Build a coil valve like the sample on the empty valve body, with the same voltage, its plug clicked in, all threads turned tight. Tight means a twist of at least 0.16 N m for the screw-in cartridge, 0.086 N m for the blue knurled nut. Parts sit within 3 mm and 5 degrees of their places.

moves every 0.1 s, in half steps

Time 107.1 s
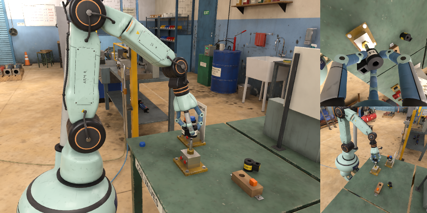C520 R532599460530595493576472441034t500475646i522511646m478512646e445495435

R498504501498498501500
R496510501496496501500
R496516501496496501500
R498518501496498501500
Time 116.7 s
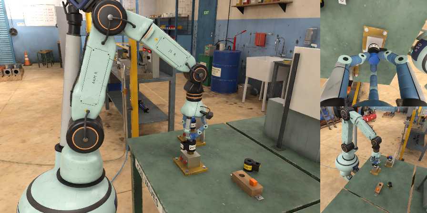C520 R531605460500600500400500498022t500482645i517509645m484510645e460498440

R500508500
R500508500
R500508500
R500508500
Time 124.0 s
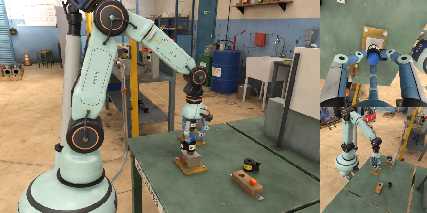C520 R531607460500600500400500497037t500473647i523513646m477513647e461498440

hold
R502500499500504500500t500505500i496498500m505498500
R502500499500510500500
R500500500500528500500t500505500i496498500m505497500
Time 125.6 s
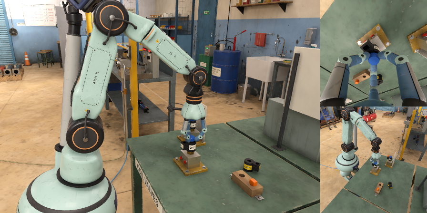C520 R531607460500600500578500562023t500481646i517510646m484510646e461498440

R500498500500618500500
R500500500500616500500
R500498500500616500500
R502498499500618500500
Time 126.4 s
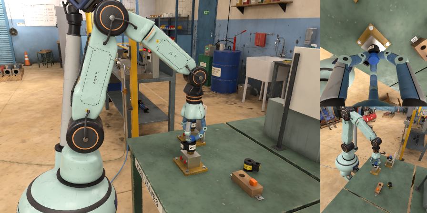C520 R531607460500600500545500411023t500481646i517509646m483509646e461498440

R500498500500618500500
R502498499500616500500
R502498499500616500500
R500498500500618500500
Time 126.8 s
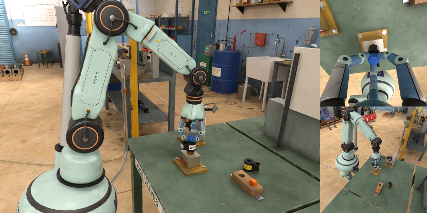C520 R531607460500600500460500409023t500481646i516510646m483509646e461498441

R500498500500614500500
R500498500500592500500
R500498500500568500500
R500498500500536500500
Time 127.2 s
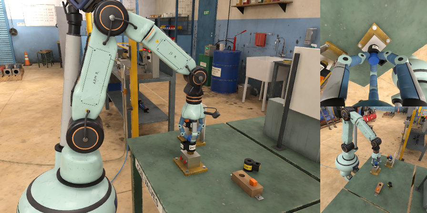C520 R531607460500600501416501446023t500481646i516510646m483509646e461498440

Rt500510495i489494494m513492493
Rt500508497i491495496m511493495
hold
hold
Rt500509496
hold
R502498499
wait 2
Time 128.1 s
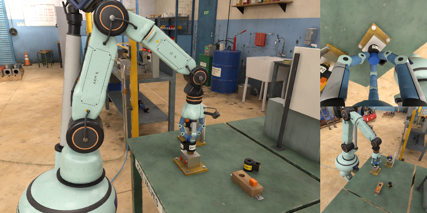C520 R531607460500600501413500450023t500481646i517510646m483510647e461498440

R500498500500504500500t500504498i495497498m506496497
R500498500500502500500t500499500i500499500m501500500
R500498500500478500500t500498500i502501500m498501500
R500498500499450498500t500496500i504502500m496502500
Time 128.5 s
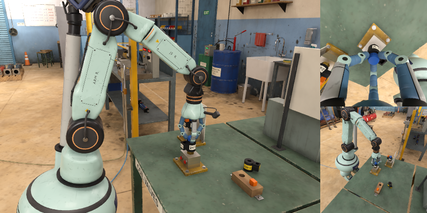C520 R531607460500600501416500446026t500479646i518511646m481510647e461498440

R500498500499420498500t500494500i505503500m494504500
R499500498500394500500m495503499
R499500498500382500500m497502499
R500500500500382500500
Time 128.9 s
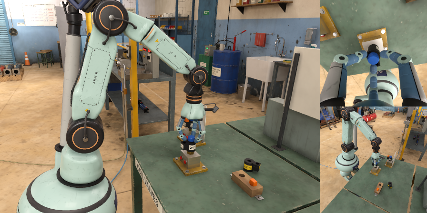C520 R531607460500600500463501407037t500474646i522513646m477513647e461498440

R500500500500382500500
R500500500500382500500m501500500
R500500500500382500500
R500500500500380500500
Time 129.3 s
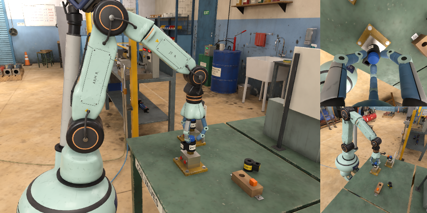C520 R531607460500600500559500419038t500473646i523514647m477514646e461498440

R500500500500382500500
R500500500500382500500
R500500500500384500500
R502500499500382500500
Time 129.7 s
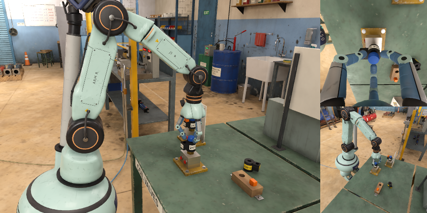C520 R531607460500600500600500495038t500473646i523514647m477514646e461498440

R502500499500382500500
R500500500500382500500
R500500500500382500500
R500500500500382500500
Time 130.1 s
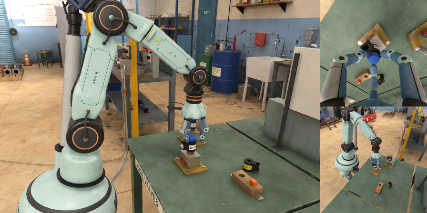C520 R532607460500600500566499575038t500473646i523514647m477514646e461498440

R500500500500384500500
R500500500500382500500
R500500500500382500500
R500500500500382500500
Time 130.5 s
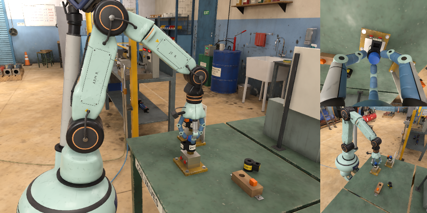C520 R532607460500600500483500598038t500473646i523514647m477514646e461498440

R500500500500382500500
R500500500500380500500
R500500500500382500500
R500500500502388499500
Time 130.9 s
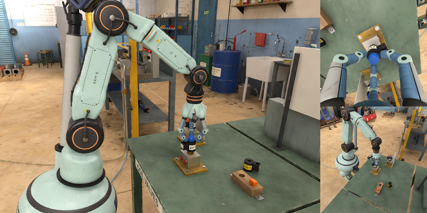C520 R532607460500600500418500557038t500473646i523514647m477514646e461498440

R500500500502408499500
R500500500499432498500
R498500501499464498500
hold
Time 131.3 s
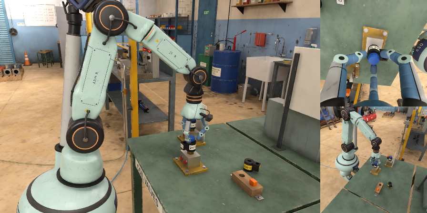C520 R531607460500600500400500498038t500473646i523514647m477514646e461498440

R500500500
R502500499500500500500
hold
R500500500
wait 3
R500502500
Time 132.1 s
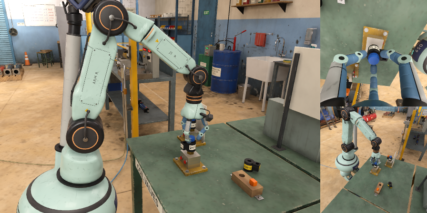C520 R532607460500600500400501497038t500473646i523514647m477514646e461498440

hold
hold
hold
R498500501500502500500t500505500i496497500m508495500
R498500501500510500500
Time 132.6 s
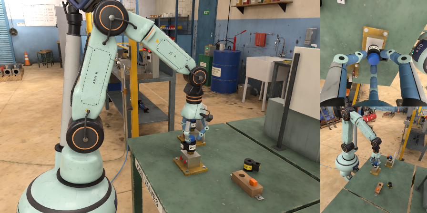C520 R531607460501600500400501498036t500474646i522513647m478513646e461498440

R500500500500530500500i496497500m504498500
R500500500500552500500t500505500i496498500
R502500499501580502500i496498500m499500500
R502500499501604502500t500502499i496498498m505496498
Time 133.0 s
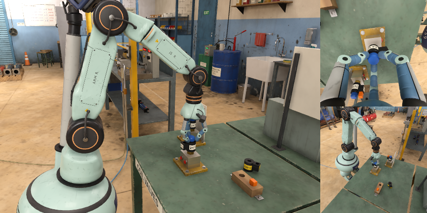C520 R531607460500600501407500536026t500480647i518510647m482512647e461498440

R500500500500616500500t500506497i491495495m512492495
R500500500500618500500t500510494i485491491m517489491
R500500500500616500500t500511495i485491492m517490491
R500500500498616501500i485492492
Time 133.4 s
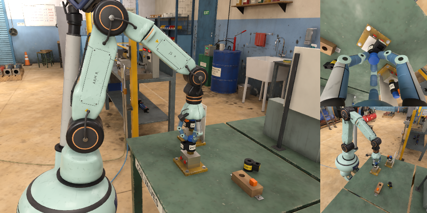C520 R531607460501600501468500595023t500481645i517509646m484510646e461498440

R500498500501618502500m515490492
R500498500501616502500
R500498500500618500500i484493492
R500498500500618500500
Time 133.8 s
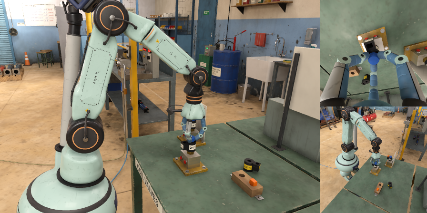C520 R531607460500600500543500590023t500481646i518509646m484510646e461498440

R500498500500618500500
R500498500501618502500
R500498500501618502500
R500498500500618500500
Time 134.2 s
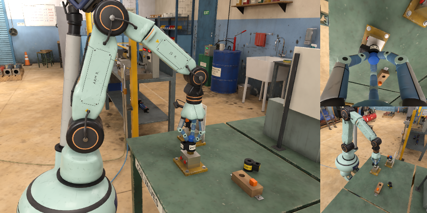C520 R531607460500600501599500511023t500480646i517509646m484510646e461498440

R500498500500616500500
R500498500500618500500
R500498500500618500500
R500498500500616500500m516492491
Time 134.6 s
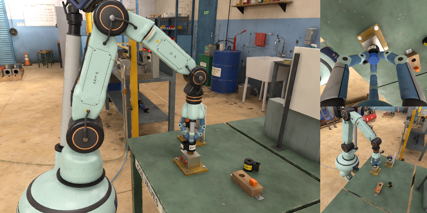C520 R531607460500600500571500430023t500480646i517509646m484509646e461498440

R500498500500616500500
R500498500500616500500
R500498500500618500500
R502498499500618500500
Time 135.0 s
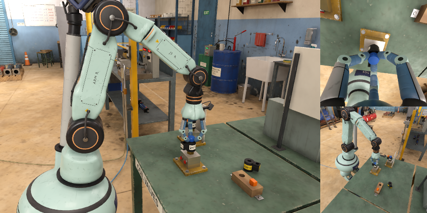C520 R531607460500600500491500400023t500480646i517509646m484510646e461498440

R502498499500616500500
R500498500500614500500
R500498500500594500500
R502498499500566500500
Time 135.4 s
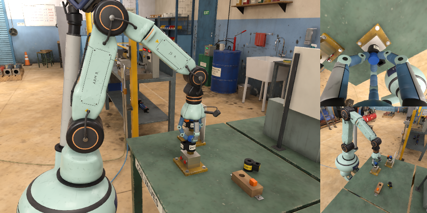C520 R531607460500600501422501438023t500481646i517509646m484510646e461498440

R502498499500534500500
R500498500500512500500
hold
Rt500508496i488494494m514492493
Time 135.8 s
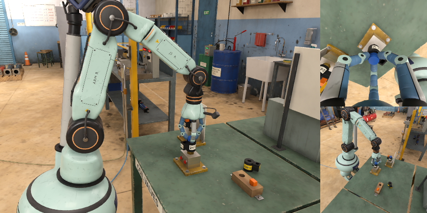C520 R531607460500600501413501451023t500481646i517509646m484510646e461498440

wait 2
R502496499
Rt500507497i490496495m512494494
hold
Rt500508497i489495495m514493493
Rt500509496i487494494m515492492
Rt500510495i485493492m517491490
Rt500505498i492496497m509495496
R501496497500504500500t500499500i501500500m500500501
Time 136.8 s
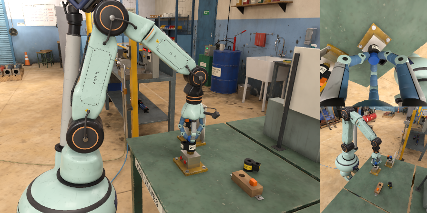C520 R531607460500600501413501451024t500481646i517510646m483511646e461498440

R501496497500492500500t500497500i502501500m498501500
R500498500500466500500t500496500i504502500m497502500
R500500500500434500500t500496500i504502500m497502499
R500500500500404500500i503502500
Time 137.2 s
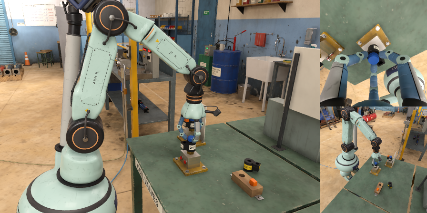C520 R532607460500600501435500424032t500476646i521512646m480512647e461498440

R500500500500388500500t500498500i502502500m497502500
R500500500500382500500t500498500i502501500m498501500
R500500500500382500500
R500500500502382499500t500499501m499500500
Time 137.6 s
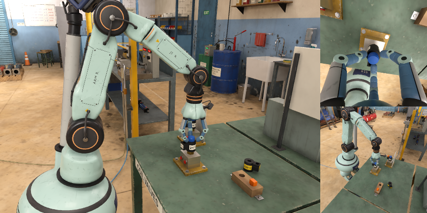C520 R532607460500600500517500402037t500474646i523513646m477514647e461498440

R500500500502382499500
R500500500500382500500
R500500500500382500500i500501500
R500500500500382500500
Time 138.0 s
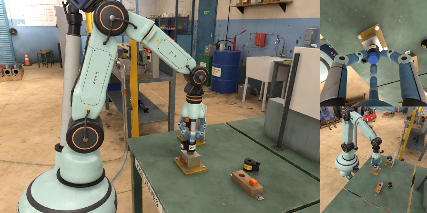C520 R532607460500600500588500452037t500474647i523513646m477514647e461498440

R500500500502382499500
R500500500502382499500
R500500500500382500500
R500500500499382498500
